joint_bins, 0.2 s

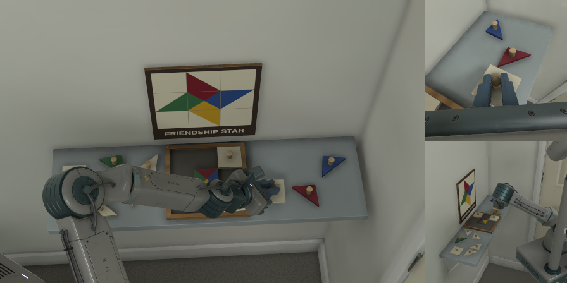R joints -67 57 -64 123 -29 -18 -94, 624 68 73, 75 -25 -62, -32 -95 0, 14. Torso joints 490. Camera -99 -293 1641, 41 31 -86, 61 -79 0

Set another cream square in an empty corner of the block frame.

98 127 124 140 138 138 132 17 128
